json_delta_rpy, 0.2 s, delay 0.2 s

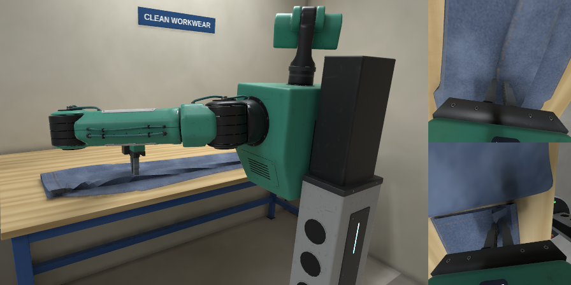R 475 -360 821, -5 1 -100, -100 -1 5, 11. L 558 319 822, -5 1 -100, -100 -1 5, 14. Base. Camera -531 705 1248, 79 -55 -25, -56 -83 5

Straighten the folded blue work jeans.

{"right": {"position": {"x": 0.0, "y": 0.2, "z": -0.3}, "grip": 0.03}, "left": {"position": {"x": -0.2, "y": 0.4, "z": 0.4}, "grip": 0.08}}
